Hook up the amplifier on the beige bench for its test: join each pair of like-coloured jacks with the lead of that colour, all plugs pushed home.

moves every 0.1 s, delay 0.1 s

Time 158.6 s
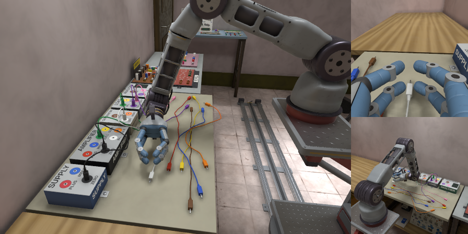C529 R483611386498531405400500502012t518486646i518514646m482514646r482486647e524507441

hold
hold
R501504499
R502509499
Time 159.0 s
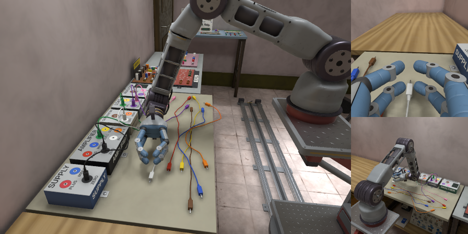C529 R483611386498531405400500502012t518486646i518514646m482514646r482486647e524507441

R502513499
R501514499
R500514499
R500511500
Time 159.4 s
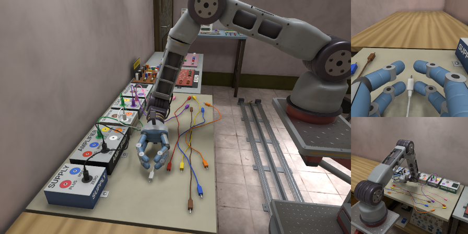C529 R483617386498531405400500502012t518486646i518514646m482514646r482486647e523511441

R500509501
R500507500
R499505500
R499504500
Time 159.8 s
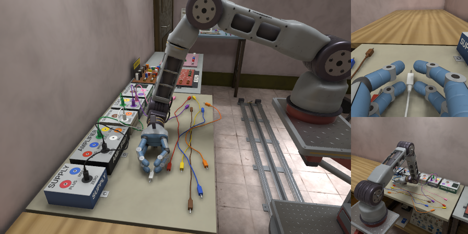C529 R483620386498531405400500502012t518486646i518514646m482514646r482486647e522514441

R499504500
R500504500t500501500i500499500m500498500r500502500
Rt500504500i500496500m500495500r500505500
R501501500r500505500
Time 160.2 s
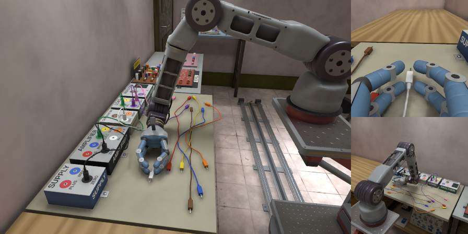C529 R483621386498531405400500502010t518487646i518513646m482514647r482487647e521515441

Rt500504500i500496500m500494499r500506499
R501501500t500504500i500496500m500494499r500507499
Rt500504500i500496500m500494499r500507499
R500501500501501500500t500504500i500496500m500499499r500502499
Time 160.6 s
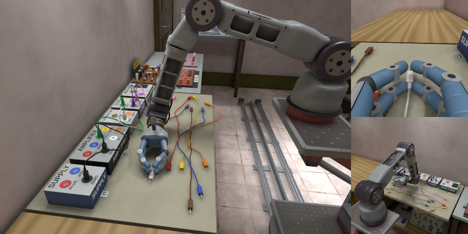C529 R483621386498531405400500502000t518492646i518508646m482510647r482489648e521515441

R500499499504501500500t500501500i500499500m500497499r500504498
R500497498508500500500t500508496i500487494m500485493r500517492
R500497498510499500500t500519488i500472482m500469482r500533480
R500498498509500500500t500524485i500466477m500463476r500538475
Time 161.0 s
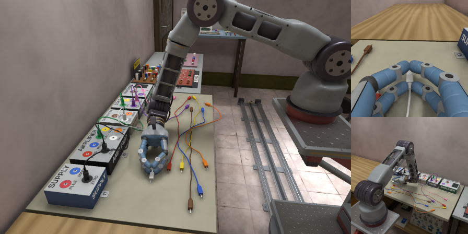C529 R483620386498539408400500502000t518495646i518505646m482509646r482492646e523510439

Rt500531477i500457464m500454462r500546462
R500499499503500500500
R500497499503500500500t500530478
R500494499503500500500
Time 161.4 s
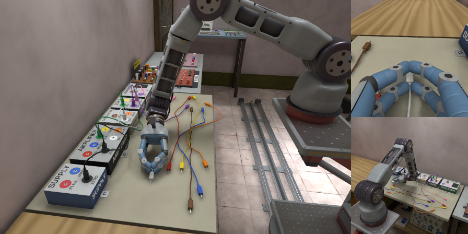C529 R483620385498545411400500503000t518496645i518505645m482508646r482492646e524506438

R500490501i500458465
R501486503501500500500
R501477505503499500500
R500470507506499500500
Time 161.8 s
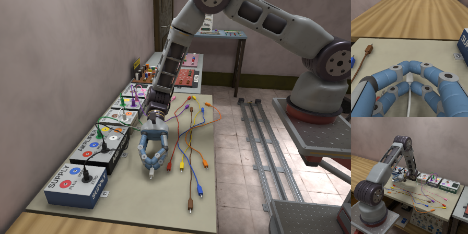C529 R484614386498547412400500502000t518496645i518505645m482508646r482492646e527500438

R498463511510499500500
R496460515514499501500
R493462518517498501500
R491467518519498501500
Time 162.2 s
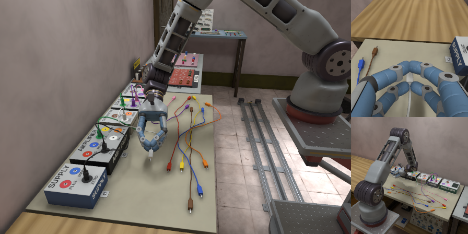C529 R482599392498562422400498501000t518496645i518505645m482508646r482492646e537483437

R489473517519498501500
R489476516519498501500
R487482516519498500500
R487484515519498501500
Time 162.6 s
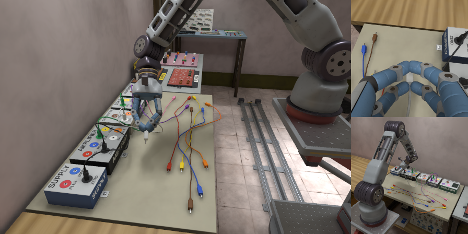C529 R478590400500581441400498497000t518496645i518505645m482508646r482492646e545473433

R485488515519498501500
R485489513520498501500
R484493512520499501500
R485494511519498501500
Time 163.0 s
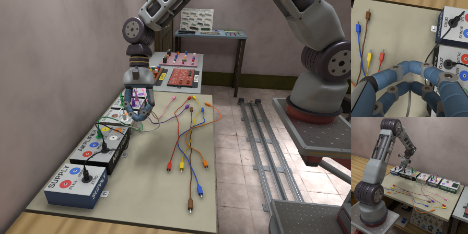C529 R471586406499594465400497494000t518496645i518505645m482508646r482492646e548471429

R484497510519498501500
R483499509519498501500
R483501508519499501500
R482503507520498501500
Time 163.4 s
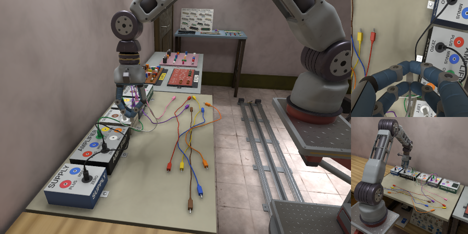C529 R464585411499600490400498491000t518496645i518505645m482508646r482492646e545473423

R481504506520498501500
R481506504519498501500
R480508503519498502500
R480509501518498502500
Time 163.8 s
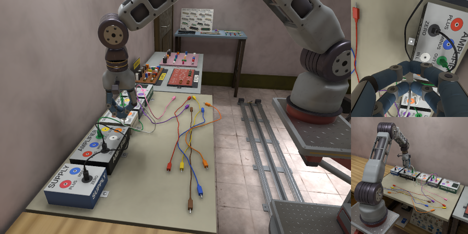C529 R456587413497598517401499488000t518496645i518505645m482508646r482492646e540480416

R482510499517499501500
R484510498514499501500
R485509496510499501500
R488507497506499501500
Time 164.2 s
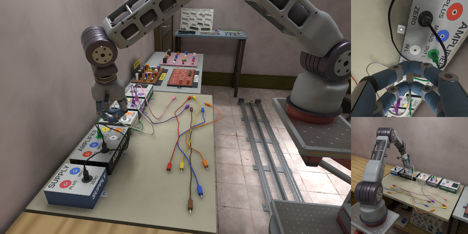C529 R449591413495593536401500487000t518496645i518505645m482508646r482492646e535490409

R493505498
hold
R499500500
hold
R500500500
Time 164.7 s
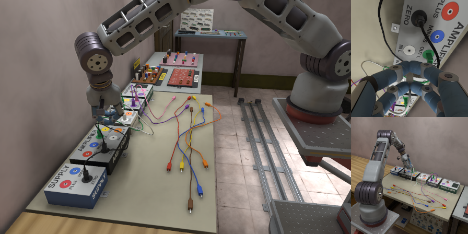C529 R447592413494592538401500486000t518496645i518505645m482508646r482492646e533493408

hold
R501504497
R501508495
R501512493500500499500
R500514494
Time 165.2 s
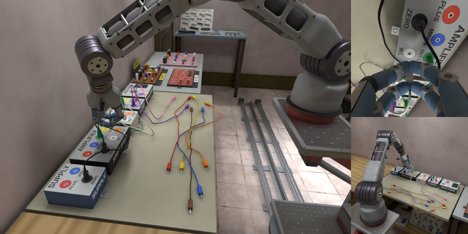C529 R448595411495592538401500486000t518496645i518505645m482508646r482492646e533494407

R500515495
R500513497
R501510499
R500508500
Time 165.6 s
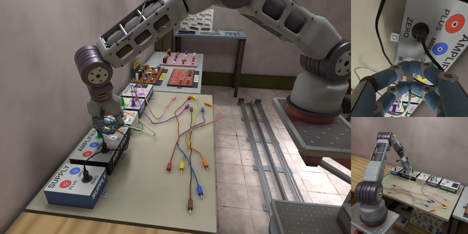C529 R448600410495592538401501486000t518496645i518505645m482508646r482492646e531497406

R500506500
R500506500
R500506500
R500507500
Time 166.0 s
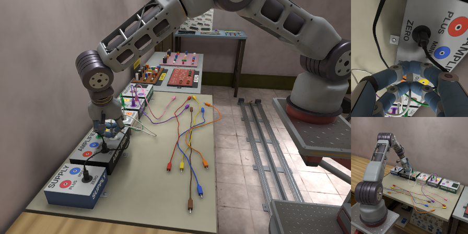C529 R448603410495592538401501486000t518496645i518505645m482508646r482492646e531498406

R500506500
hold
hold
hold
R500506500
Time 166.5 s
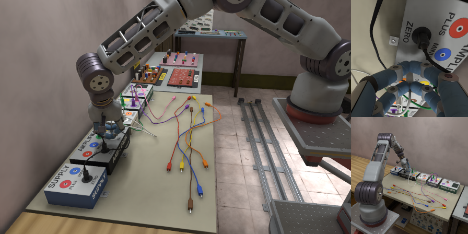C529 R448604410495592538401500486000t518496645i518505645m482508646r482492646e530499406

R501509501
R501511501
R501511502
R501513502
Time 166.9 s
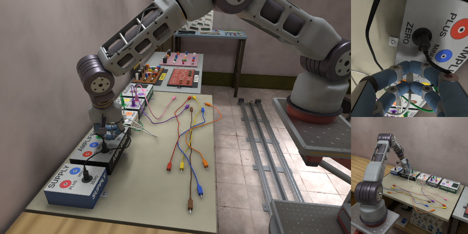C529 R448605410495592539401500486000t518496645i518505645m482508646r482492646e530500406

R501514502r500546462
R501515502
R501512502
R502512500
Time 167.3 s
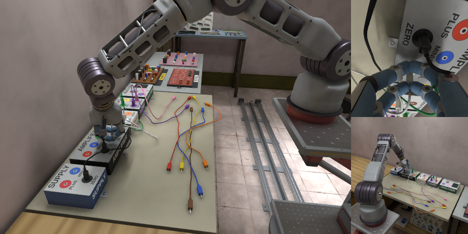C529 R448606410495592539401500486000t518496645i518505645m482508646r482492646e530500406

hold
R501512499
hold
R501512502
R501512503
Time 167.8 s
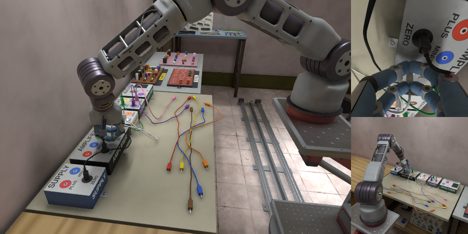C529 R448606410495592539401500486000t518496645i518505645m482508646r482492646e530500405

R500508502
R500504501
R500503500
hold
hold
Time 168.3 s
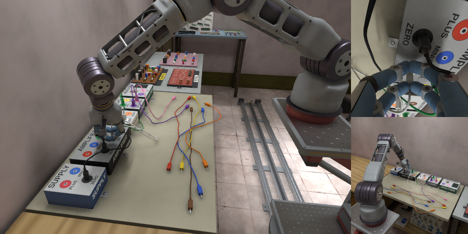C529 R448606410495592538401500486000t518496645i518505645m482508646r482492646e530500406

R500502501t500526482i500462470m500458468r500543467
R500501501t500512492i500479486m500475484r500525484
Rt500493500i500503499m500500498r500500498
R500500500t500486502i500513501m500510500r500490500
R500499500t500488502i500513502m500511501r500488501
R500496500m500511501r500488501
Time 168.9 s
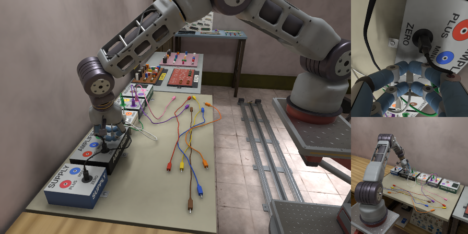C529 R448606410495592538401501486008t518487646i518511645m482513646r482488646e530500406

R500490500i500505502m500504501r500496501
R501483500i500502501
R502482500500497496500m500499500r500502500
R503485501499493492500m500499500
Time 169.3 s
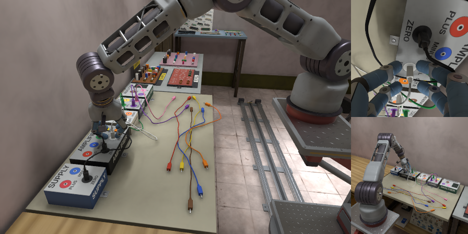C529 R448601410495592538401501486020t518482647i518518647m482519647r482481647e531497406

R505488504499490488500
R507488507498488486500m500499500
R507490509498487485500
R507491511498487485500t500502500i500497500m500498500r500502500
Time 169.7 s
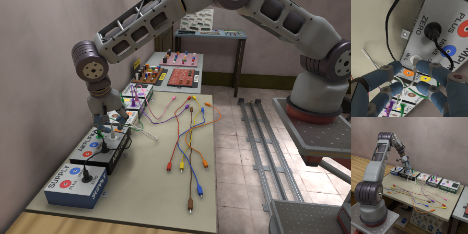C529 R451596412506593536406517471020t518482647i518518647m482518647r482482647e530498409

R508492512499487485500i500499500
R509493514499486485500t500509497i500486495m500486495r500514495
R511494516498486485500t500501500i500498500m500498500r500501500
R511495518498487485500t500502500i500495499m500496499r500504499
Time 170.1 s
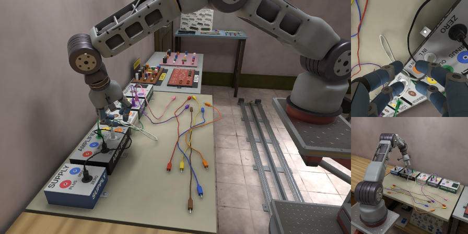C529 R454593417518591537419535453008t518487645i518511645m482511645r482489645e529499411

R511495520499487485500t500511496i500484493m500485493r500516493
R511496521499487485500t500499501i500503501m500502501r500498501
R511496523498487485500t500497501
R512497524498487485500t500495502
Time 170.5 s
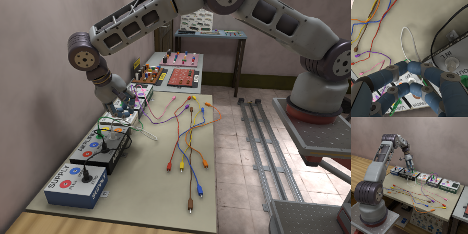C529 R460591425530587539438549439001t518490645i518507644m482508644r482492644e527501415

R512498524499487485500
R513498526499486485500
R513499528499486485500
R514499529498487485500
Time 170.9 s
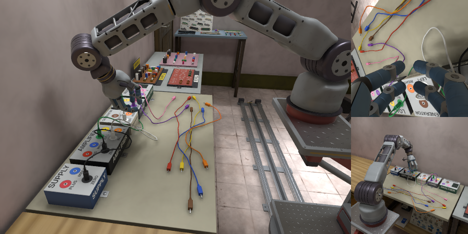C529 R465590436540581544462558428012t518486646i518514647m482513646r482486646e526502419

R514500529498487485500
R514500531499487485500
R514500531499487485500
R514502533499487485500
